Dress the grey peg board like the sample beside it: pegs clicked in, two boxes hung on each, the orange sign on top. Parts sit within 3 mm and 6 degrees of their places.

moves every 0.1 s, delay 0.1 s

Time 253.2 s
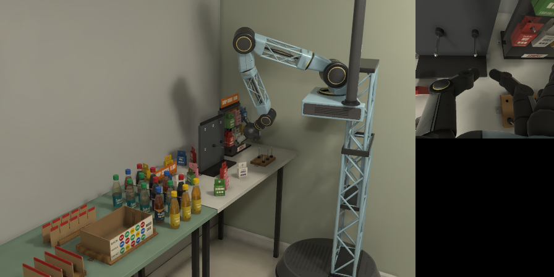C519 R547743949451574545561492579018t500479676i530625656m500519678r470624657e547583899

R520504517490500484500
R520506516489500484500
R520508516489500483500
R520508516489499483500
R518508516489499484500
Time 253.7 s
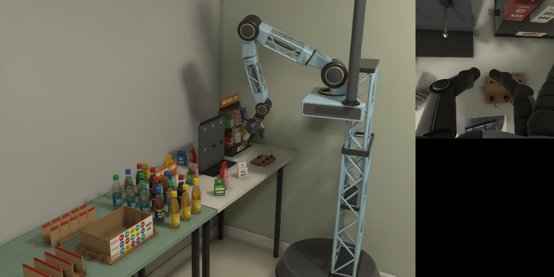C519 R559747957475592529558490581018t500479676i530625657m500519678r470625657e556571919

R519509517489500484500
R519509517489500484500
R519509516489500484500
R519509516490500484500
R518510516490500484500
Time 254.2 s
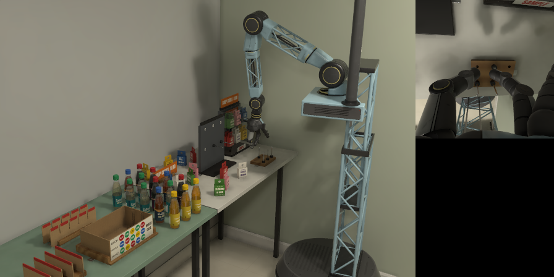C519 R570752965503599511554489583018t500479676i530625657m500519678r470625657e566569941

R516512514490500485500
R514516512492500488500
R509522508495500492500e503525526
R504527504497500496500e497528518
R501526501e493526509
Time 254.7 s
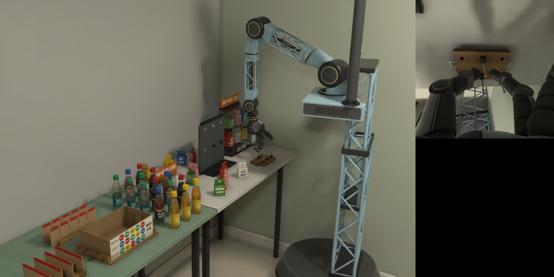C519 R577762971521598499552489585018t500479676i530625657m500519678r470625657e569580957

R501521500
R500513500
R500507500
hold
R500501500500500500500
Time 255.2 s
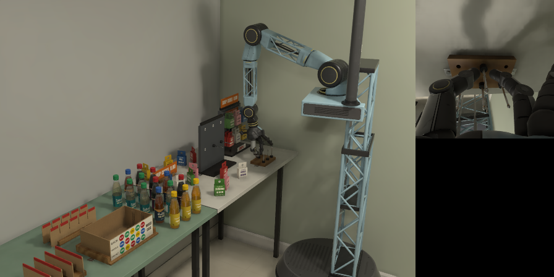C519 R577769971521598499552489585018t500479676i530625657m500519678r470625657e567586958

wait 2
Rt500501500m500499500
R499500500t500505500m500495500
hold
Rt500505500m500495500
Rt500505500m500495500
